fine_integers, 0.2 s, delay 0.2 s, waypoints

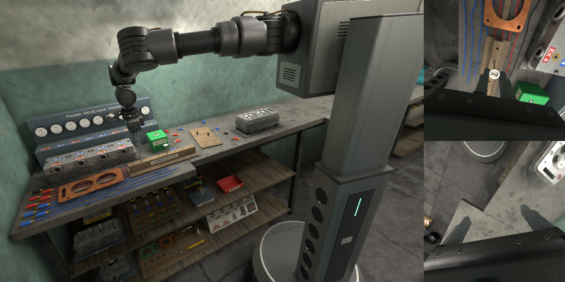R 450 -260 1103, 0 0 -100, 48 88 0, 110. L 274 735 938, 0 0 -100, 97 26 0, 22. Base. Camera -598 597 1341, 87 -19 -45, -24 -97 -6
44995,-26014,110255,-7713,-30420,-17,11000,27367,73510,93801,19163,24877,68,2231,0,0,0

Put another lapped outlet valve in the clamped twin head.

44972,-26057,110287,-7501,-30517,25,11000,26514,69877,96061,19291,24798,44,32,37,1,-7
